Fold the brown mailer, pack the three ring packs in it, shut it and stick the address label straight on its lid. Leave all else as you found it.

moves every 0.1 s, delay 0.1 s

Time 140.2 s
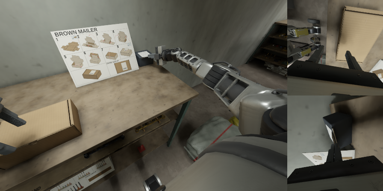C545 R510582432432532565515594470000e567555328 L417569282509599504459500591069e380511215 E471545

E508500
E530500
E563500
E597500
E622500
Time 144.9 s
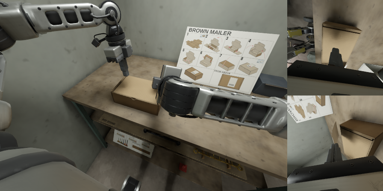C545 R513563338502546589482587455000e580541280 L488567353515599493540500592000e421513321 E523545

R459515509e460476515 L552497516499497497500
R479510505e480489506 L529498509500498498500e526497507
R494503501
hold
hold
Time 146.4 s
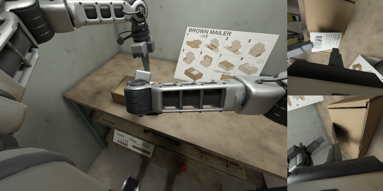C545 R499570340501547588482587454000e569535284 L505567358519598493536500593000e433512325 E523545

R498519494e496499501 L499524496
R497518493e495498501 L499529495
R497517493e495501501 L499530495
R498511496e496500501 L500527497
Re500502500 L500523499
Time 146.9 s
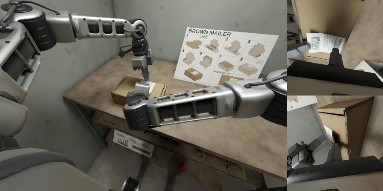C544 R498580337501547588482587454000e567534285 L505580356519598493536500593000e432516325 E523545

L500514500
R500500500499500500512 L500506500
R500500500
L500505500
R500499500
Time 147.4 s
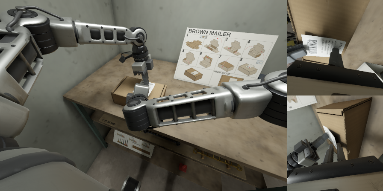C544 R498580337501548588482586453012e566535285 L505584356520598493536499593000e432519326 E523545

R499498499
R497493491
R495487482500500500517
R496476474
R500466471500500500538e500475500 L499503499499500501510e501502500
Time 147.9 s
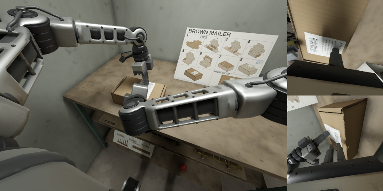C544 R496574330501548588482586453029e566532285 L505584356520598493536499593000e432519326 E523545

R503459470e501461497 L498495495500500502507e498498499
R504459471e498451494 L496487490501500503506
R503473481e500466495 L493485483503500506500
R502490493e499486497 L491492476504500510522
R501500500500500500500e501499500 L491498475504500511500
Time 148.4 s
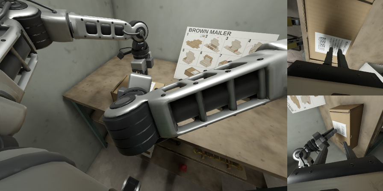C544 R497558318501548588482586453050e566515283 L503579351512599496536499593027e431515325 E523545

L491499476504500511500
L494504485
R500500500 L498511495
L499515500
L499514500500500501500
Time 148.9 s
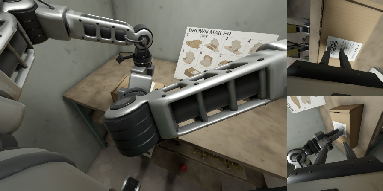C545 R497558318501548588482587453050e566515283 L500582342501600500536500593028e431512324 E523545

L500510500
L501505500
hold
hold
hold
R500493496500500500520 L496482499499500500512
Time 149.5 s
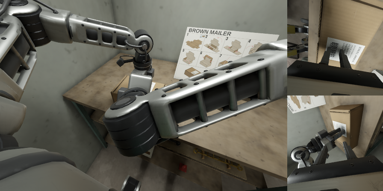C544 R497558318501548588482587453050e566515283 L499584343500600501536499593028e432513325 E523545

R500486492500500500540 L491460497499500500537
R500482490e498481495 L484448494
R500484490e497476493 L479449491500501500526
R500490494e498484495 L476451491
L478455492
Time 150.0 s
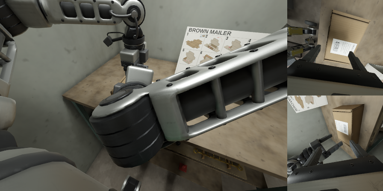C545 R497551314501547588482587453090e565508281 L492562340500600501536499593089e424507320 E523545

L487472495
hold
L500499501
hold
L500500500
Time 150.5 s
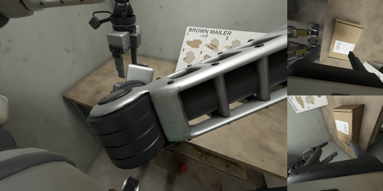C545 R497550314501548588482587453090e565506281 L487552338500600500537500593089e419503316 E523545

hold
hold
hold
hold
hold
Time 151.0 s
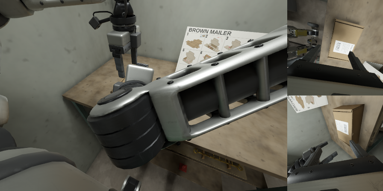C545 R497550314501548588482587453090e565506281 L487553338500600500537500593089e419503316 E523545

hold
hold
hold
hold
hold
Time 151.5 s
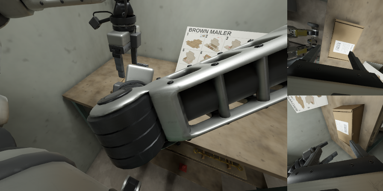C545 R497550314501548588482587453090e565506281 L487553338500600500537500593089e419503316 E523545

done
